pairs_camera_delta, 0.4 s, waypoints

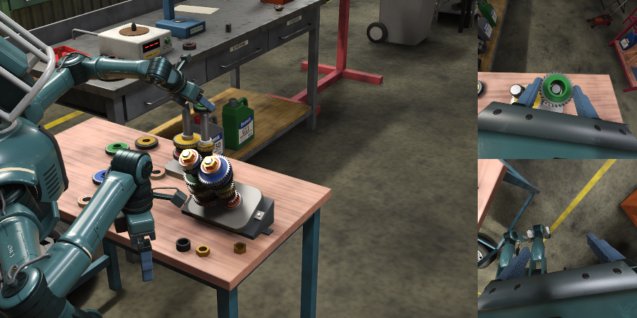R -196 199 1271, 2 89 46, 32 43 -84, 110. L -108 -166 1909, 54 39 75, 68 32 -66, 61. Base. Camera 985, -2 -89 -46

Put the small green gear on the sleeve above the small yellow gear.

R: position x=-1 y=+0 z=+0 | L: position x=-1 y=+40 z=+20 rotation rx=+0.2 ry=+0.1 rz=-0.1 grip=-10 | base forward=+0 left=+0 turn_left=+0.0
